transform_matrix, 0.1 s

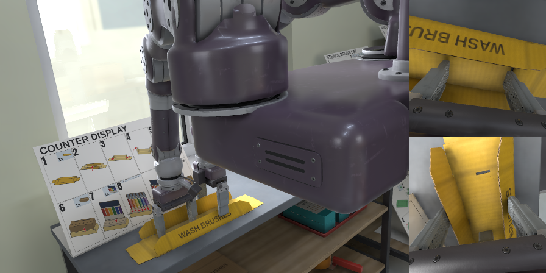R 493 -65 36, 3 1 -100, -100 4 -3, 94. L 492 55 14, 0 0 -100, 0 100 0, 88. Base. Camera -239 431 502, 79 -54 -29, -59 -80 -11
right matrix: -0.039 -0.999 0.031 0.493 -0.999 0.039 0.006 -0.065 -0.007 -0.031 -1.000 0.036; gripper: 0.094
left matrix: -1.000 -0.004 0.003 0.492 -0.004 1.000 0.001 0.055 -0.003 0.001 -1.000 0.014; gripper: 0.088
base: 0.000 0.000 0.000

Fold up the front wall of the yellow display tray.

right matrix: -0.039 -0.999 0.011 0.481 -0.999 0.039 0.003 -0.065 -0.004 -0.011 -1.000 0.035
left matrix: -1.000 0.010 0.000 0.489 0.010 1.000 0.001 0.056 0.000 0.001 -1.000 0.003
